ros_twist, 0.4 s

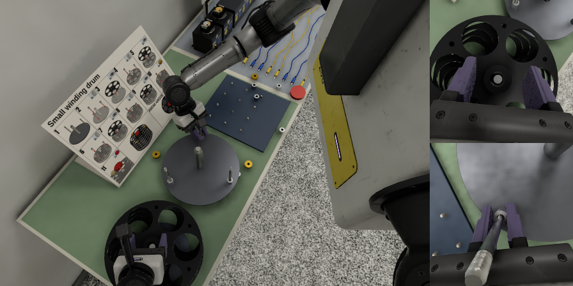R 306 -238 61, -37 34 -86, 69 73 0, 17. L 407 126 175, 4 -71 -71, -100 -4 -1, 64. Base. Camera 243 225 880, 1 -46 -89, -100 -1 -1

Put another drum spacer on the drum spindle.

right_twist: {linear: {x: 0.000, y: 0.000, z: -0.004}, angular: {x: 0.00, y: 0.00, z: 0.00}}
right_gripper: {position: 0.027}
left_twist: {linear: {x: 0.000, y: 0.000, z: 0.000}, angular: {x: 0.00, y: 0.00, z: 0.00}}
left_gripper: {position: 0.064}
cmd_vel: {linear: {x: 0.000, y: 0.000}, angular: {z: 0.000}}
